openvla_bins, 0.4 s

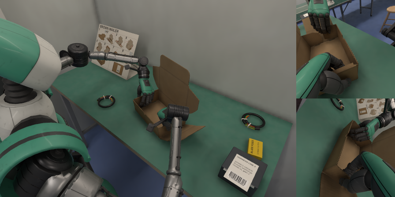R 87 129 805, 24 69 68, -43 -56 71, 0, tips 16 38 125, 22 51 126, 4 51 124, -13 50 123, -28 50 110. L -47 26 975, -32 83 45, -51 -55 66, 4, tips 16 -42 123, 21 -60 125, 5 -61 123, -12 -61 120, -27 -61 109. Base. Camera 668, -5 -77 -63

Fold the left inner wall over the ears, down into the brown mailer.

126 126 133 122 103 110 0 129 133 125 127 124 126 129 126 127 129 125 126 128 128 128 128 128 128 128 128 128 0 127 127 127 128 128 127 128 128 128 128 128 128 128 128 128 128 128 128
